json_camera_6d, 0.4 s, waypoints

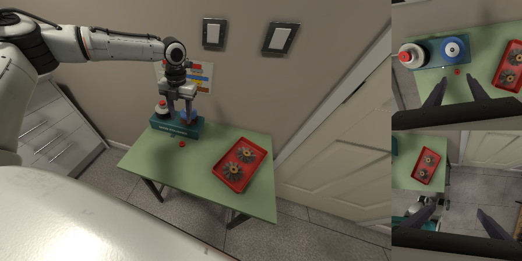R 383 91 151, 0 67 74, 93 28 -25, 128. L -63 -52 563, 0 67 74, 95 23 -21, 61. Base. Head 22 48. Camera 546, 0 -67 -74
{"right": {"position": [0.383, 0.091, 0.151], "rotation": [0.377, -0.684, 0.625, 0.926, 0.279, -0.254], "gripper": 0.128}, "left": {"position": [-0.063, -0.052, 0.563], "rotation": [0.316, -0.705, 0.636, 0.949, 0.232, -0.214], "gripper": 0.061}, "base": [0.000, 0.000, 0.000], "head": [0.387, 0.831]}

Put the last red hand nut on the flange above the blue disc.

{"right": {"position": [0.383, 0.091, 0.151], "rotation": [0.377, -0.684, 0.624, 0.926, 0.279, -0.254], "gripper": 0.128}, "left": {"position": [-0.070, 0.044, 0.639], "rotation": [0.316, -0.699, 0.641, 0.949, 0.231, -0.216], "gripper": 0.061}, "base": [0.000, 0.000, 0.000], "head": [0.387, 0.830]}
